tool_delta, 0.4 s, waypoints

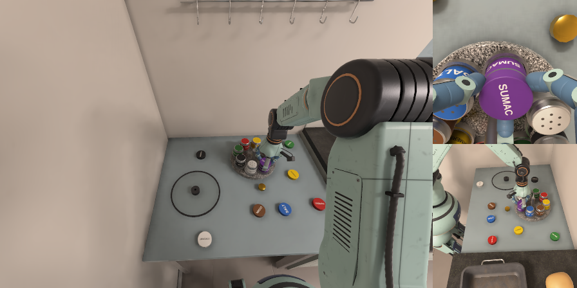R 224 612 447, 0 100 0, -98 0 -18, 43, tips 0 -29 145, 26 16 145, -25 15 145. Base. Camera 692, 0 74 68, 100 0 0

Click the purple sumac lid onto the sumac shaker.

R500500498500500501505t500496500i502501500m498501501 B500500500
